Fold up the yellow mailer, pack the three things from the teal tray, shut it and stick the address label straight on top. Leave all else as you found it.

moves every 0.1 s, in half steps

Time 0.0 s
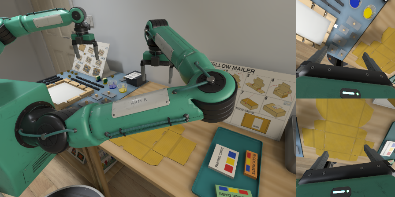C532 R510579409499600500597500476110e536546323 L416567466500600500597500475110e325527448

R497498499 L497498499
B498497497
B493489488
B486478477
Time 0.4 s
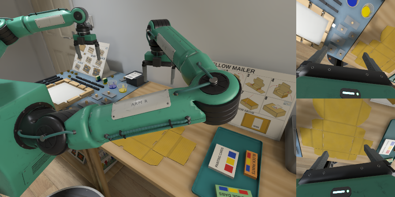C532 R513578404500600499596500474110e538546319 L420567464500600499596500473110e329527447

B478467466
L505496490 B472459457
B468453450
B465449446
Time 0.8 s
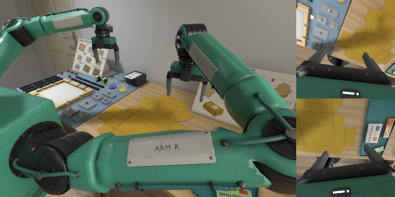C532 R538579367499600500592501461110e549546284 L453567438500600500592500460110e357527436

B464448445
B465449446
B467453449
B472459456
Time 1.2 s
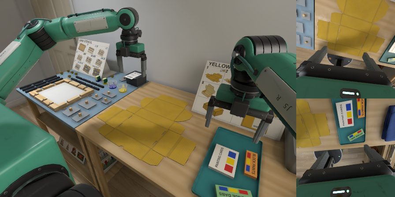C532 R558579321499600500585501447110e556546237 L486567405499600500584501446110e391527418

B477467464
R495496503 B485477476
B492488487
hold
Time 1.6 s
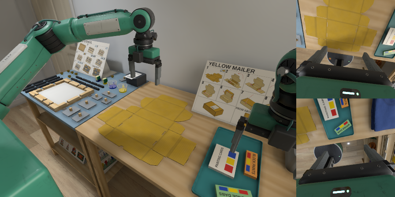C532 R564579303499600500581501442110e557545214 L497567390500600500581501441110e406527407

hold
hold
hold
hold
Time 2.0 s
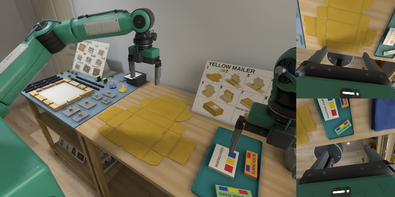C532 R564579303499600500581501442110e557546213 L497567391500600500581500441110e406527407

hold
hold
hold
hold
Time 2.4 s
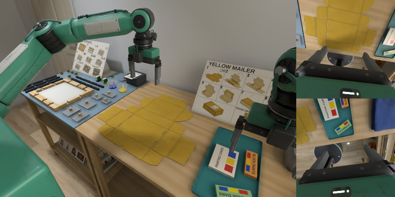C532 R564578303499600500581501442110e557546213 L497567391500600500581500441110e406527407

R497500507500500500460 L495502503500500500460
R489516547500500500460e515490544 L489522528500500500460
R481534591500500500460e525480579 L482546555500500500460
R477546615499500498460 L480560571500500500460
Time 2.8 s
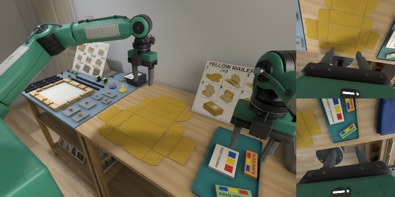C532 R562584316499600500581501442047e559543222 L495574399500600500581500441056e404530410

R477546615501500497460 L478560572500500500460
R476544611502500499463 L477556566502500499460
R476544611 L479556565502500499473
R477544612e501476617 L480556566e482532520
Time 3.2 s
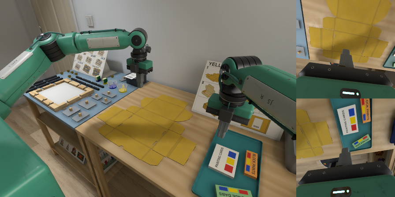C532 R557594340499600499581500442000e562536245 L491587414500600500581501441000e398539416

R478544614e496482620 L479558569e483532518
R477544615e490492621 L479558569e483536518
R476544613e487504621 L479558569e487538517
R477544612e483512621 L478556567e488538515
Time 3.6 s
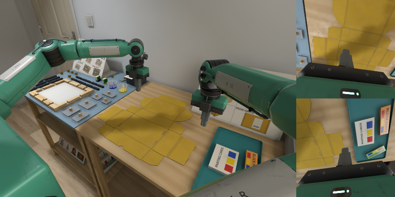C532 R553604365499600499581500442000e560534270 L487600429500600500581500441000e394546419

R477544612e477518620 L480556566500498500500e489538513
R478544614e471526621 L480558566e493538511
R478542614e464532618 L480558566e496538509
R477546612 L481562561e498540508
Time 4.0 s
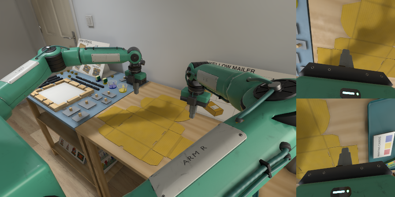C532 R548614389499600499581500442000e554539295 L483613444500600500581500442000e392553422

R479550607 L482566555e504540507
R485568587 L485572544
R490580560 L489574532
R494552529 L495548515
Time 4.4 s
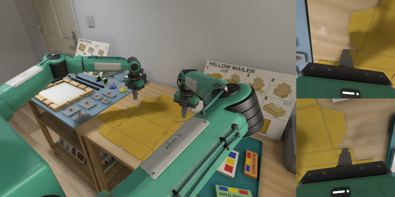C532 R545629406499600499581500442000e546550314 L480629453500600500581500442000e392562424

R498516508
L498496497
L498496497
hold
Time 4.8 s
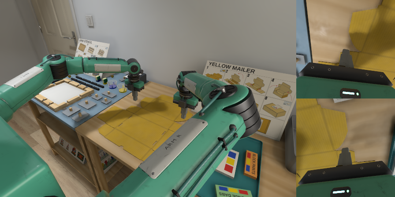C532 R545630406500600500581500442000e545552316 L480629453500600500581500442000e392563424

hold
hold
R501496497 L500496496
hold
hold
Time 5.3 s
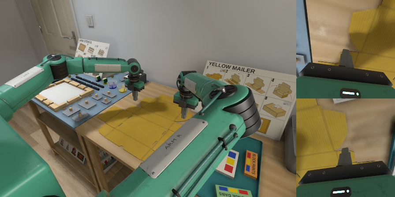C532 R545630406500600500581500442000e545552316 L480629453500600500581500442000e392563424

hold
R501530495502502499500 L506528499499502498500
R504558491 L513556499
R505554492499502498500 L512554500500502500500
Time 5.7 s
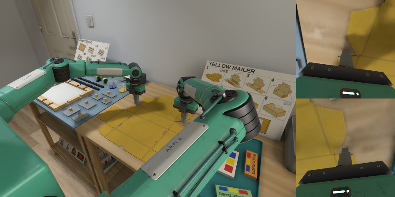C532 R546638405500600500581500441000e546555315 L482637453500600499581499441000e394567424

R502528496 L504528500e514510496
R498514497 L498514497e505504497
R498514497 L498518497
R498514497500500500500 L498520497
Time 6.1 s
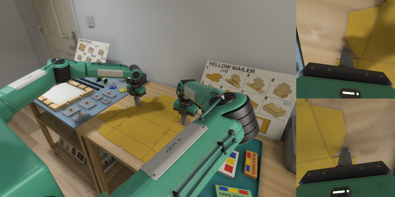C532 R546640405501600501580500440000e546557316 L483638453501600500581499441000e395568424

hold
hold
R488508500 L504510488
R477502500 L509502476
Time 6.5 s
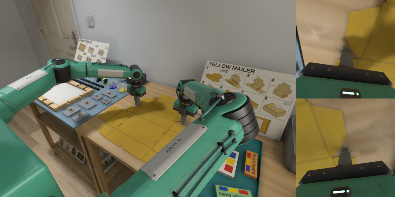C532 R546640406501600501580499440000e546557316 L483638452500600500581500441000e395568423

R469502484e501490497 L507500454
R472502466500498500500e510484482 L498500443
R479502459e514488477 L491500447500498500500
R489500462498498501500e512492481 L489498460
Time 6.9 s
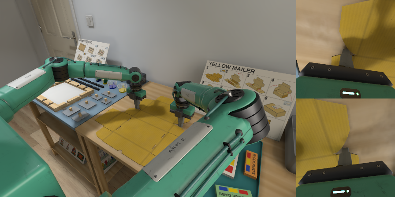C532 R541639400501600501581499441000e548553312 L483638442500600501581500441000e393566424

R504488476 L489488486
R515478482 L483476506
R518480463 L461480505
R516492438 L437490496
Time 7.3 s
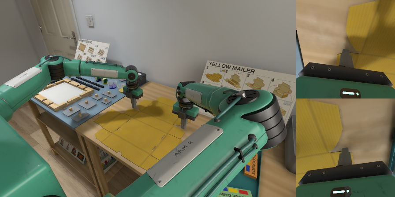C532 R544637393501600500581499441000e551550307 L477635442500600500581500441000e388564425

R515496425 L425496492
R514498431 L429498492e436494506
R508500455 L455500492e462494502
hold
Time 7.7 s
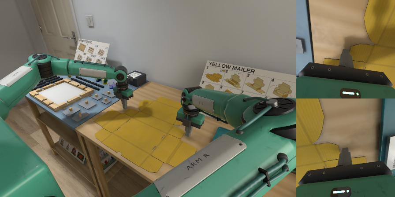C532 R546637382501600501581500441000e557548295 L465635440501600500581500441000e374563426

L498500501
hold
R499500498 L499500498
R497510502 L497510499
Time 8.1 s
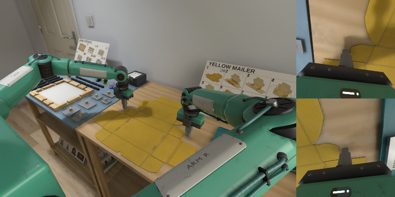C532 R546637382501600500581499441000e557548295 L465635441500600500581500441000e374563426

R493522507500498500500 L498522501500498500500
R488520512 L505520497
R484508512 L513508490
R483508510 L514506489
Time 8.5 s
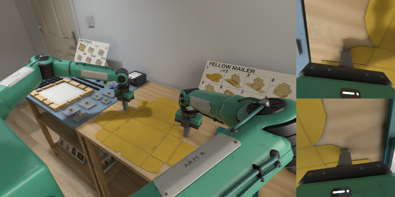C532 R544639384501600500581499442000e556549298 L466638440500600500582500442000e376565427

R485508509 L511504491
R488502507 L507500493
R490496506502500503500 L506494494498500497500
R490488504507500507500 L506486494496500493500
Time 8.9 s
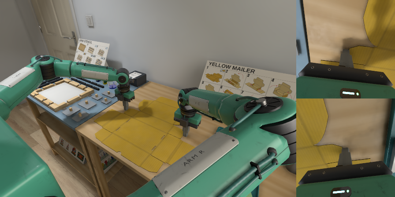C532 R544639385501600499581499442000e556549299 L467638440500600500582500442000e376565426

R490480504509500511500e507498484 L506476491493502488500
R488470503511500514500 L509468488491502485500
R484466508512500516500 L512466488490500483500
R480464510512500516500 L515466486488500484500e488498500
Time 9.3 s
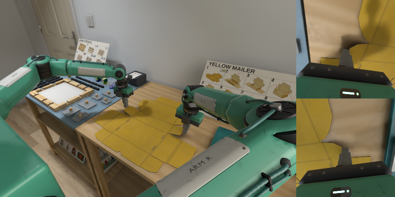C532 R543634385492599506581511442000e558549294 L468632439510599494581489443000e372565427

R482470509510500513500 L513472487490500487500
R502490496501500502500 L496492500500500500500
R522514482492498491500 L476514515509500511500
R522532482488500484500 L476532515512500516500
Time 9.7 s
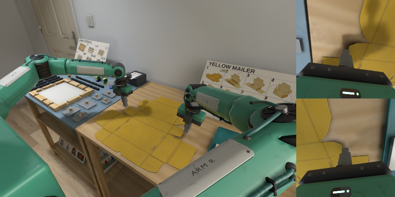C532 R545634384493600505581508442000e559549292 L466632441507600495581492442000e370564427

R508540490489500481500 L487540506512500516500
R501526497493500488500 L497528499509500511500
hold
hold
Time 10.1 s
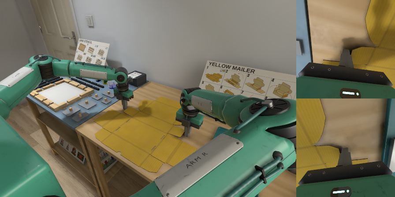C532 R545638383500600500581500442000e557549297 L465637441500600500582500442000e374564427

R498498497
hold
hold
hold
R497500499
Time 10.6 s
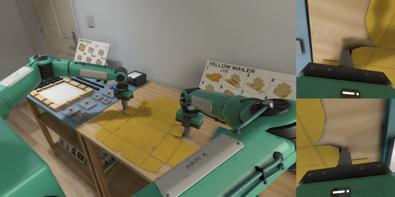C532 R545639383500600500581500442000e557549297 L465637441501600500582500442000e374564427

hold
hold
hold
R490500504507500507500 L506502494492500491500
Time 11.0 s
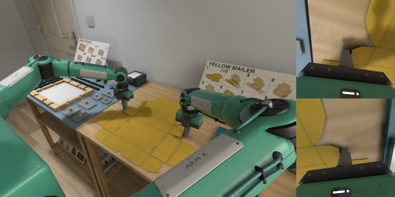C532 R545639383500600501581501442000e557549297 L465637441501600500581499442000e374564427

R482502509514500519500e514522484 L513502490485500479500
R484498508523500533500e527536460 L513496490477500467500
R488488507530500541500 L512486488470500459500
R485478509532500544500 L513480487469500458500e446542500
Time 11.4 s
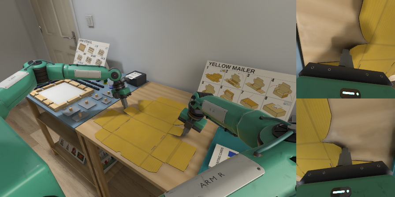C532 R542638385475595518577531445000e562556288 L468636439526595481577468445000e365571427

R480472513530500541500 L517474485472500458500e460536499
R474468516521500527500 L524466481481500472500
R468466520511500514500 L530466477490500487500
R464468525500500500500 L535468474500500500500
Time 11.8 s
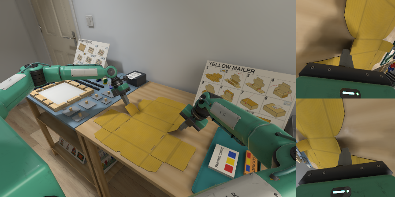C532 R537631389460587530570550449000e565562281 L473629436541586471571450450000e359575427

R457476529492500491500 L541478468508500509500
R445482536492500486500e471466567 L550484460510500513500
R439488542492500486500e465468573 L557488456510500513500
R443504537490500487500e463480574 L554504458510500513500
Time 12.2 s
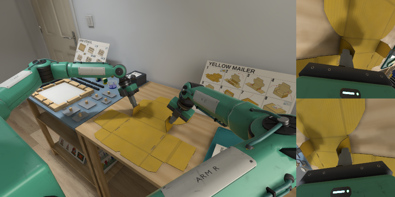C532 R525628397468592523575540447000e560555293 L484626428533592477575460447000e371570427

R452520532492500486500e465490569 L546520465510500513500
R464534525495500491500e472504554 L534534472505500509500
R473538517 L525536480
R485532509 L513532487
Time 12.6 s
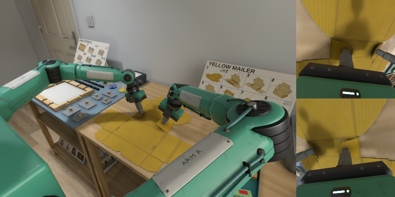C532 R518635402473594520576534445000e554555304 L491634423528594480577465446000e383570426

R492518502 L506518494
R504480495 L496480500e497488499
R517448485499500498500 L481448511503500501500e488470500
R549436461495500491500 L448436534507500507500e468460501
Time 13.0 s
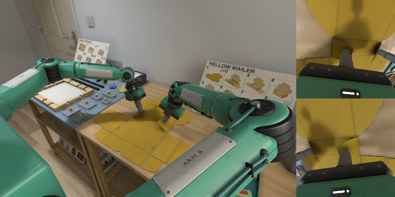C532 R521630400474595519577533445000e555553303 L489628424528594481577467445000e382568426

R574446436491500485500 L415446549511502514500
R566472405485500479500 L390470535515500521500
R538496383483500475500e514456438 L378496500516500526500
R508508375484500477500e509456438 L379508466515500524500
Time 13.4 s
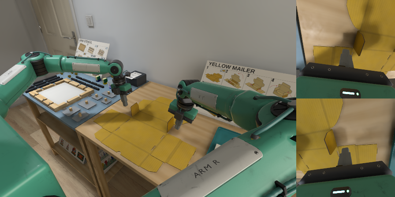C532 R533626379489599509581515442000e558544289 L465624429513599491581485443000e368560426

R485508376487500482500e508468441 L387510442513500518500
R459510380490500487500e506474445 L401510422508500514500
R442510386493500493500e512494446 L413508408504500510500
R435512390494500494500e516512450 L416508401504500507500
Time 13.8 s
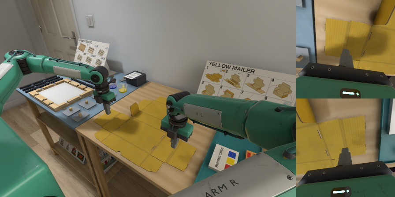C532 R524628354497600503581504442000e561538275 L445626412505600498581495442000e352557424

R436516396494500494500e513510459 L420514404504500507500
R443536411495500496500e509514480 L433536417501500506500
R454554429496500498500e515544493 L448556434501500506500
R476542461e513542499 L470542462
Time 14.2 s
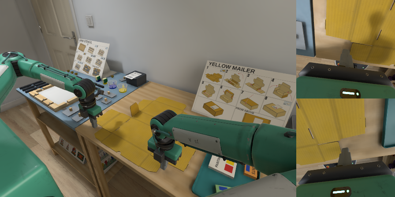C532 R513636337500600501581500442000e564543269 L432634396501600501582500442000e345559423

R492516484e504522502
hold
hold
hold
hold
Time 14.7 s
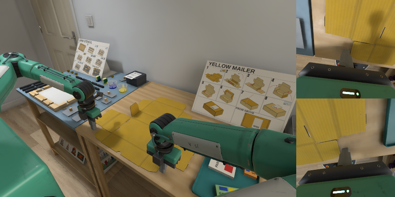C532 R512637337500600500581500442000e565545268 L431635396500600500582500442000e345560423

R499512503 L500514496
R496524505499498498500 L499526494
R491520508 L505520492
R485510509 L512508488
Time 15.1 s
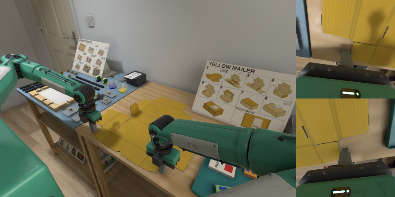C532 R512639337501600499582498442000e564546271 L432639395500600500582500442000e346562424

R481512511 L513504490
R481510511 L510502494
R485506509 L505498497
R486500508505500504500 L503492498498500497500
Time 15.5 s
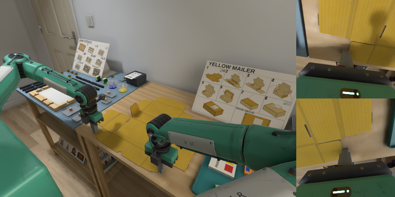C532 R511639338502600498582497443000e564546274 L433638393499600501582501442000e349562424

R486492508508500509500 L503484498496500493500
R486482508510502513500 L504476495493500488500e475494494
R487472506512502516500 L508470490490500483500e469494491
R485466507513500518500 L512466488489500481500
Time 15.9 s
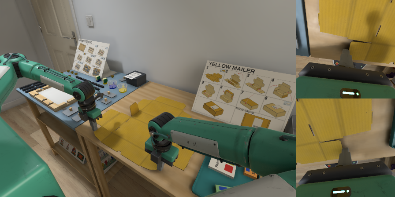C532 R510636339496600503581505442000e565547269 L433635394505600497582494443000e344560423

R484466508513500518500 L515466486488500484500
R485470509510500513500 L513472487493500488500
R504492495501500502500e499494491 L494492501499502498500
R524514481494500490500 L474514516506502510500
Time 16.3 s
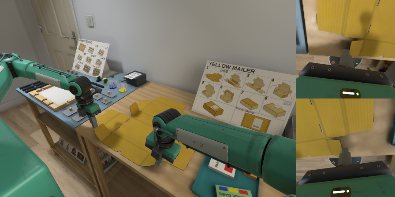C532 R509631340489599508581513443000e566547264 L434630393512599492581486443000e340560422

R522532482490500483500 L476534515512500516500
R509540492489500481500 L489542505513500518500
R502528499493500488500 L497528499509500511500
hold
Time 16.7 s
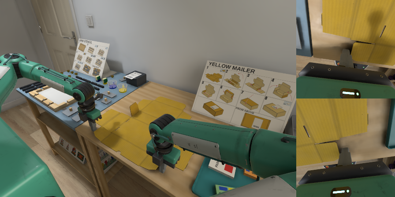C532 R512639338500600500582500442000e565547270 L432637395501600500581499442000e345561423

R498498497
hold
L500500500
L500500500
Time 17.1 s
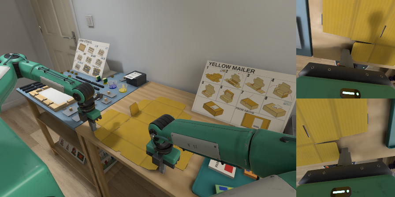C532 R512639337501600501582500442000e565547270 L431637395501600500582499442000e345561423

L500500500
hold
hold
R490502506506500510500 L504502495492500491500
R482504513514500519500 L511504491486500481500
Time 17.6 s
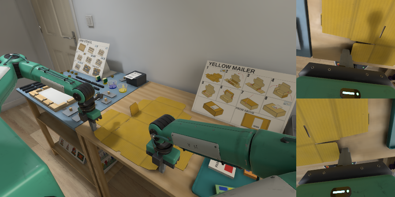C532 R511639338498600502582503442000e565548269 L432637395503600498582496442000e344562423

R484498512522500531500 L510498489478500469500
R486488508528500542500 L508486490470500459500
R485480507533500546500e513552403 L512478488468500456500e414530466
R482474509530500541500 L517472485472500458500
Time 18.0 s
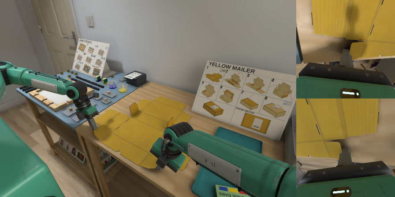C532 R509637340471593521576536446000e568557252 L434635393530593479576464446000e327569418

R476466515521500527500 L523466484481498472500
R470464520511500514500 L528466481490498487500
R465470526500500500500 L535470476500500500500
R457478529494500490500 L540478469508500509500
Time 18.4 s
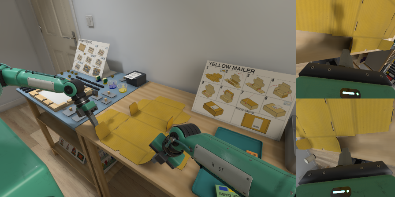C532 R503630345460587529571549450000e569559250 L440628389541587471571450450000e326569418

R446482535492500486500e488450599 L551484461510500513500e594466534
R441488541492500486500e481450610 L558488457510500513500e607464533
R444504539490500487500e475462612 L555504459510500513500e608472528
R452522532490500487500 L546522465508500514500e601486520
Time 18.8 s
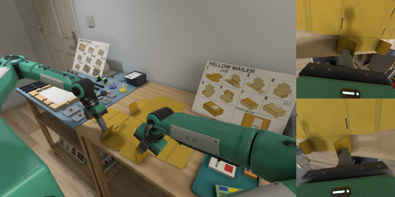C532 R491628353469592522576538447000e565549273 L452627381532592478576461447000e348562424

R462534523495500491500 L534534472e576500512
R473538517 L524538478
R484532508 L512532485
R492518502 L504516495
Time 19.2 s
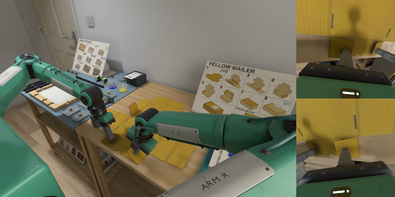C532 R485636357472594520577534446000e561549285 L458635377528594480577465446000e360563426

R504482495 L495480503
R517450485499500498500 L481450511503500501500
R550438463495500491500e508468436 L450438533507500507500
R582446443491500485500e511470414 L421446558511500514500
